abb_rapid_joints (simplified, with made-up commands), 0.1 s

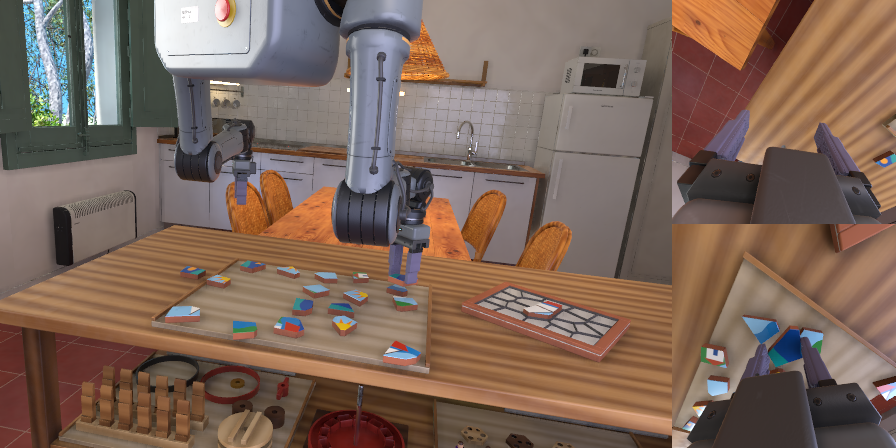R joints -11 8 -25 108 28 -96 16, 337 -155 73, -1 0 -100, -29 -96 0, 47. L joints 5 4 35 97 3 -104 -72, 389 495 133, 0 0 -100, -57 -82 0, 94. Torso joints 595. Base. Camera -558 -682 423, 75 62 -23, 65 -76 7
T_ROB_R: MoveAbsJ [-10.8,7.8,-25.1,108.0,27.7,-95.9,15.7], v10, fine, tool0;
T_ROB_R: g_MoveTo 46.6;
T_ROB_L: MoveAbsJ [5.3,4.2,34.5,97.2,2.5,-104.1,-71.7], v10, fine, tool0;
T_ROB_L: g_MoveTo 94.0;
Set_torso [594.8];
Set_base [0.0,0.0,0.0];

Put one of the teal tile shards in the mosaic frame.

T_ROB_R: MoveAbsJ [-7.3,6.6,-22.0,104.6,30.1,-96.5,18.9], v200, fine, tool0;
T_ROB_R: g_MoveTo 42.7;
